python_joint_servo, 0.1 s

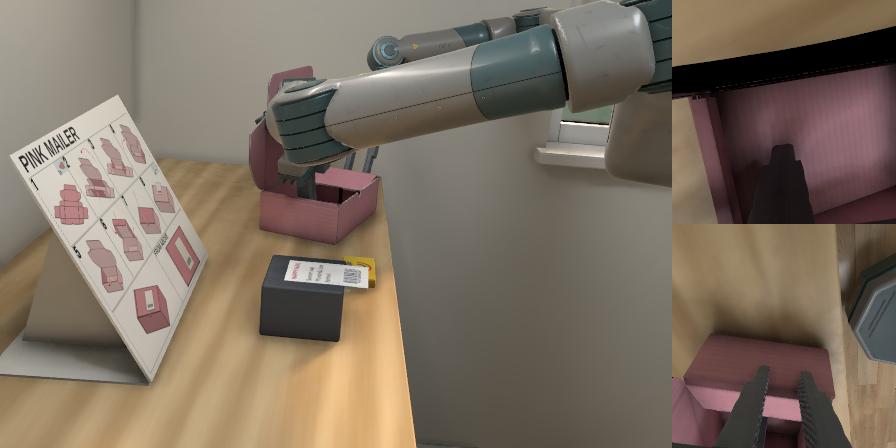R joints 81 50 -95 88 -71 64 -63, 640 -245 83, -3 46 -89, -100 -6 0, 30. L joints 69 15 -83 80 77 -72 66, 650 -51 16, 2 -30 -95, 6 -95 30, 0. Torso joints 799. Base. Camera 36 1199 475, 39 -87 -31, -90 -43 8
right.servo_j([1.419, 0.866, -1.656, 1.539, -1.239, 1.110, -1.091])
right.gripper.move(0.030)
left.servo_j([1.207, 0.256, -1.445, 1.388, 1.336, -1.252, 1.158])
left.gripper.move(0.000)
torso.move(0.799)
base.move(0.000, 0.000, 0.000)

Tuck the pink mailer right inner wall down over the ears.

right.servo_j([1.413, 0.856, -1.654, 1.539, -1.232, 1.098, -1.087])
left.servo_j([1.192, 0.251, -1.449, 1.375, 1.334, -1.237, 1.150])
